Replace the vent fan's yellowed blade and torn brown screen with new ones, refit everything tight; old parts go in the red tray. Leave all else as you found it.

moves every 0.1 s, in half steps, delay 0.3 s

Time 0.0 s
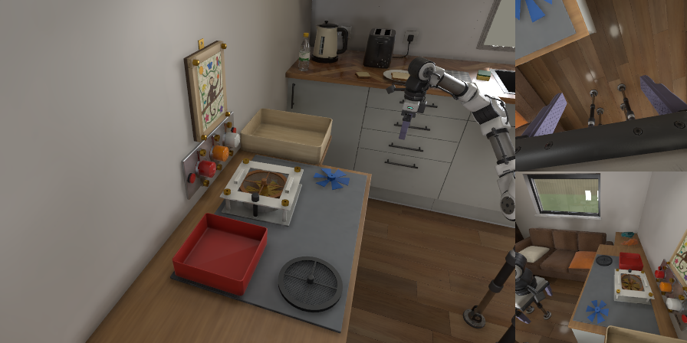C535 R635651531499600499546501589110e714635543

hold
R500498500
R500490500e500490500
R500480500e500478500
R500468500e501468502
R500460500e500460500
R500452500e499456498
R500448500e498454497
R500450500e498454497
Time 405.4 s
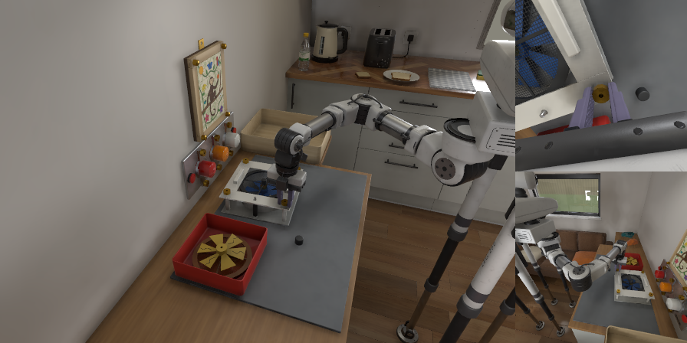C535 R522681461500600500588500452022e589623521

R500500500500608503500
R500500500501608502500
R500500500501610502500e499496498
R500500500501610502500
R500500500501610502500
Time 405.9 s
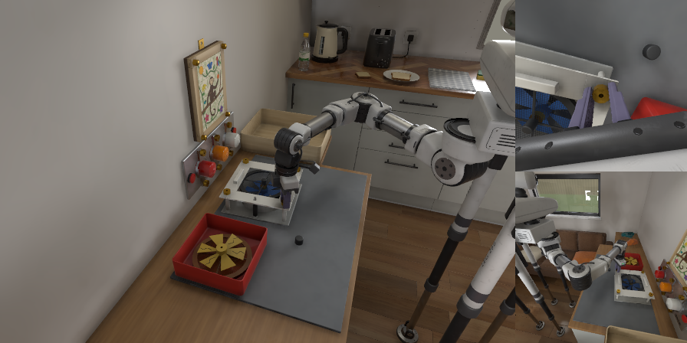C535 R522681461501600500511500401022e589622521

R500500500501610502500
R500500500501610502500
R500500500501604502500
R500500500501596502500
R500500500500564500500
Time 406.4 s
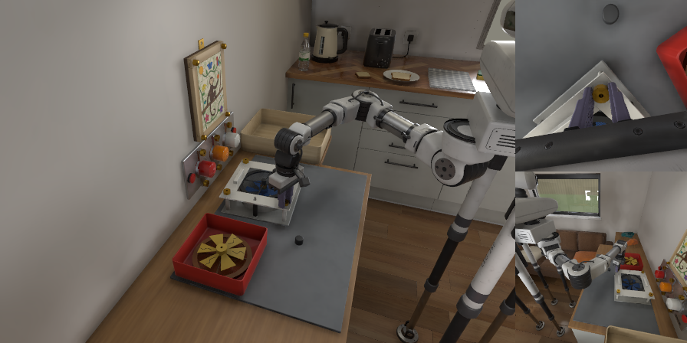C535 R522681461500600500424500435022e589620521

R500500500500530500500
hold
hold
R500500500500502500518
hold
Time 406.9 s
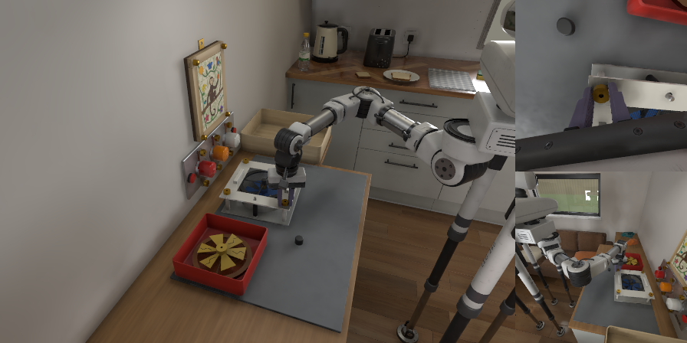C535 R522681460500600500400500495022e589617521

hold
hold
hold
R502482499500496500500e500500500
R502460496500486500500
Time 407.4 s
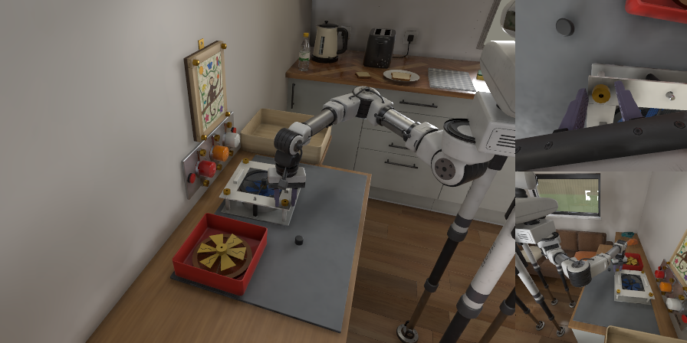C535 R522681461500600500400500497040e589617520

R510458476500456500500
R521474450500420500500
R529492435500400500500
R531504433500396500500
R528518436500396500500
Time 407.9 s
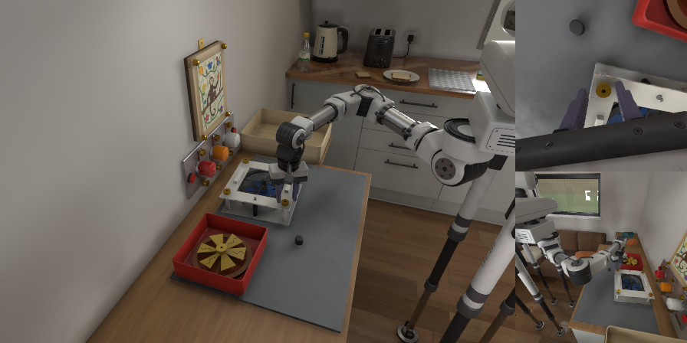C535 R523674457500600500403500475040e589615520

R526532440502394499500
R519548452502394499500e471540484
R513560466499398498500
R507564483499420498500
R503558493500450500500
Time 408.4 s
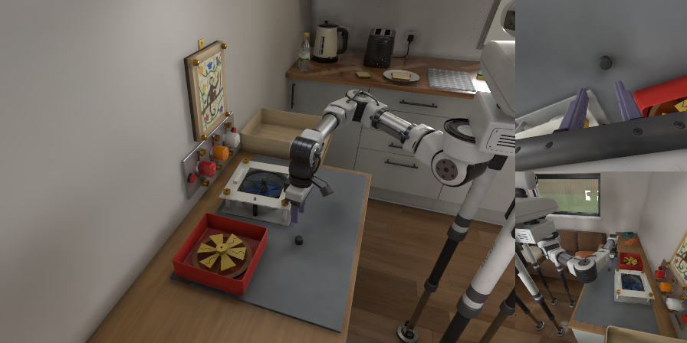C535 R531678441500600501463500407040e583618516

R500538497500476500500
hold
hold
hold
R501514502
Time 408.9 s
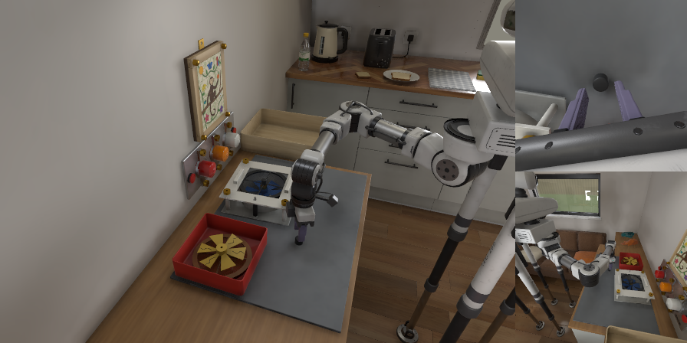C535 R532692437500600500514500401040e580627514

R501530502
R500536500
R498532501
R500520500
hold
hold
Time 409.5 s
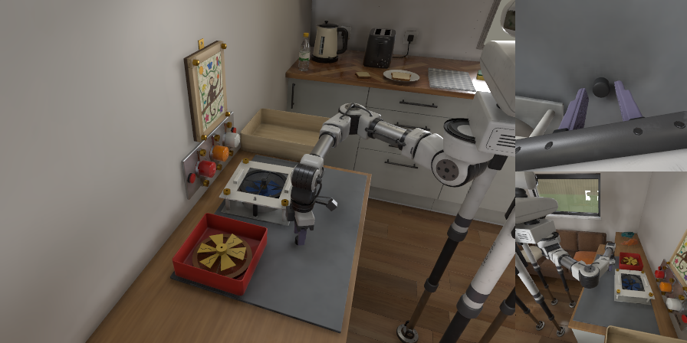C535 R532696437500600500513500401040e580630514

hold
R500500500500500500460
hold
hold
hold
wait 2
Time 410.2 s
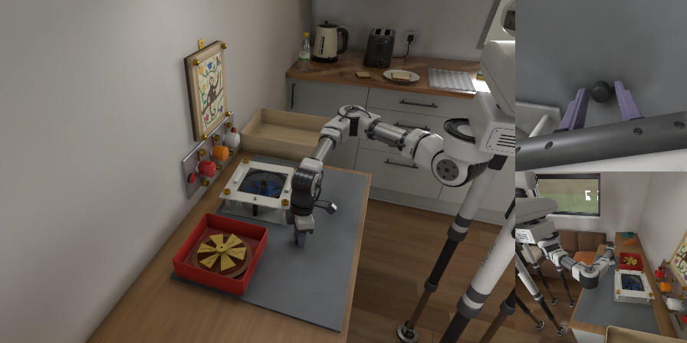C535 R532699437500600500513500401040e579631514

R500490500
R500476500
R498448501500488500500
R497416502500464500500
R483400517500444500500
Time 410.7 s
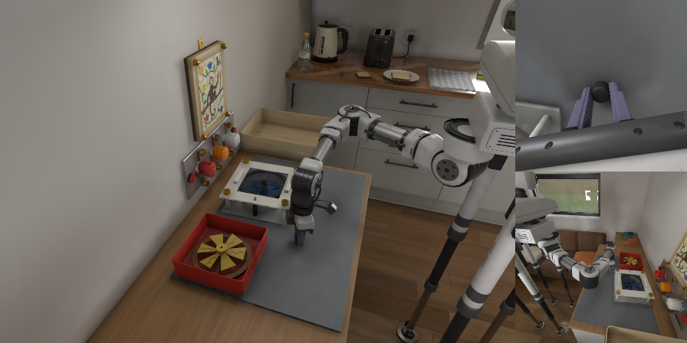C535 R532698437500600500513500401025e579631514

R456404539500436500500
R430426560500434500500
R412454576500434500500e499496498
R403480587502434499500
R399494590502432499500
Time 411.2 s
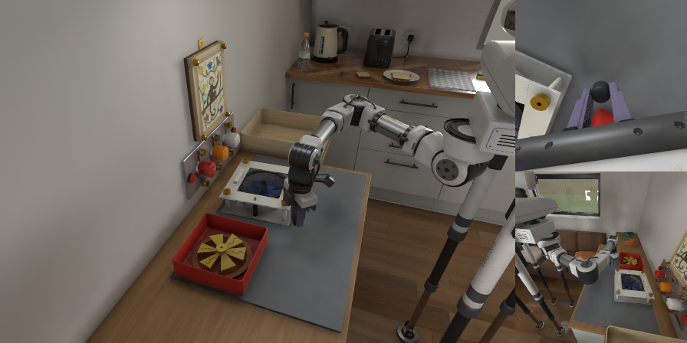C535 R528678441500600500546500411025e581621515

R410502580501432502500
R428506561501432502500
R453508541501446502500
R478506518501472502500
hold
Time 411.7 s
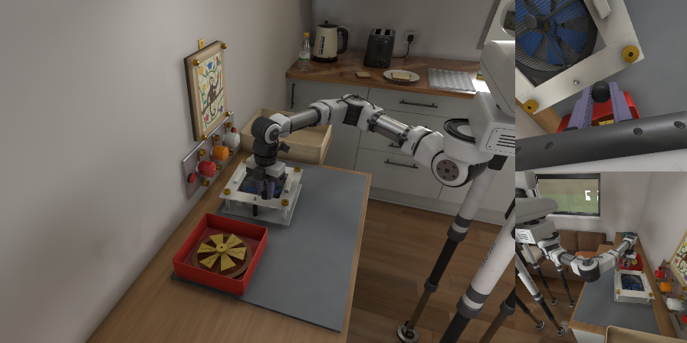C535 R504672462501600499588499452025e578621513

R500500500
hold
R500502500
R500508500
R500512500
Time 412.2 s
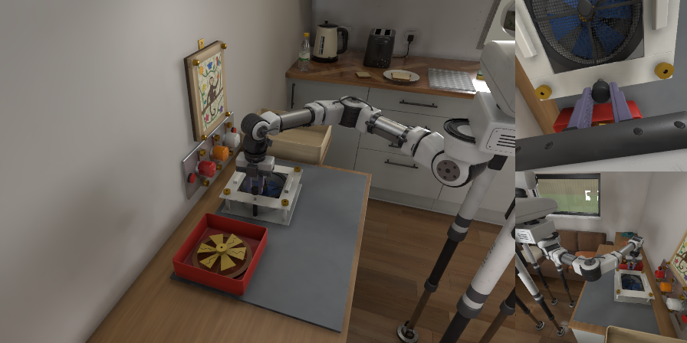C535 R498673467500600500597500475025e577622511

R498512501
R500512500
R500512500
R500512500
R500512500
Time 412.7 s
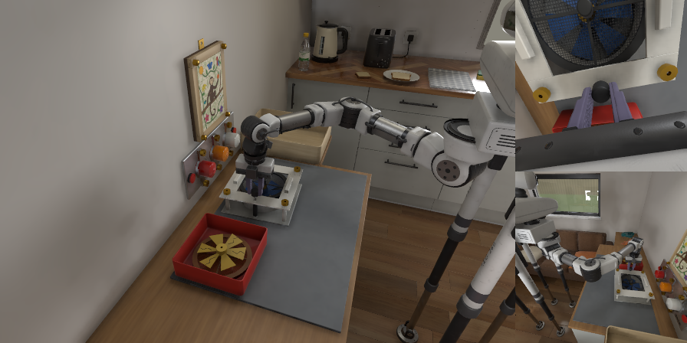C535 R497675467500600500597500475025e577623512

R500510500
R500508500
R500508500
R500508500
hold
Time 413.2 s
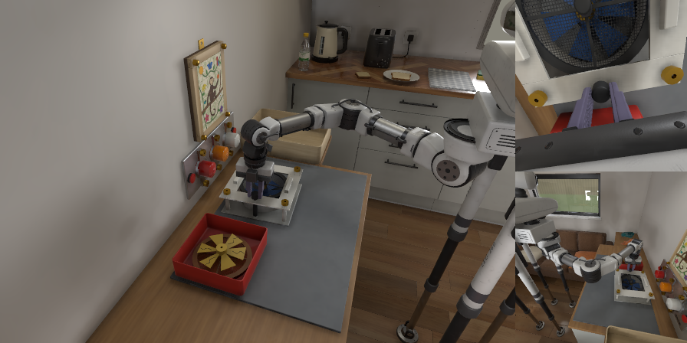C535 R497678467500600500597500475025e577624512

R500502500
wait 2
R500504500
R500508500
R500512500
R500516500
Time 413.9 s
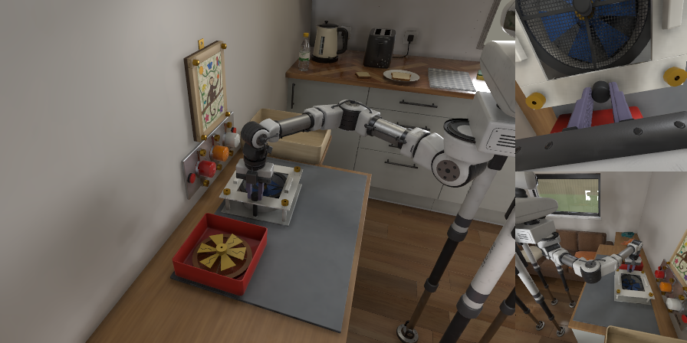C535 R497680467500600500597500475025e577625512

R500520500
R500524500
hold
hold
R500516500
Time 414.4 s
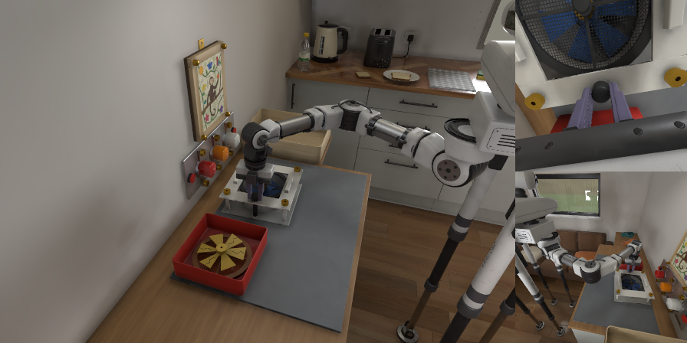C535 R498680467499600500597501475025e577625512

R500510500
R500504500
R500498500
R500496500
hold
hold
